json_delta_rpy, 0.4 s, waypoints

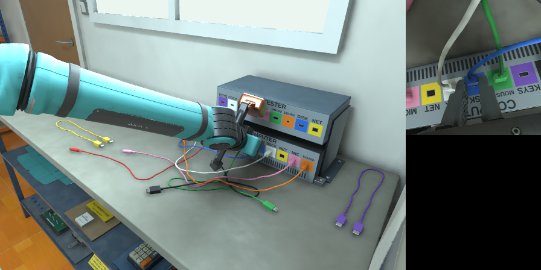R 720 -165 63, 80 0 -60, 0 100 0, 16. Base. Camera 99 -491 465, 68 57 -46, 65 -76 1

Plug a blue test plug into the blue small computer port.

{"arm": {"position": {"x": 11.2, "y": -0.4, "z": -0.4}, "grip": 0.00}, "base": {"forward": 0.1, "left": 0.0, "turn_left": 0.0}}
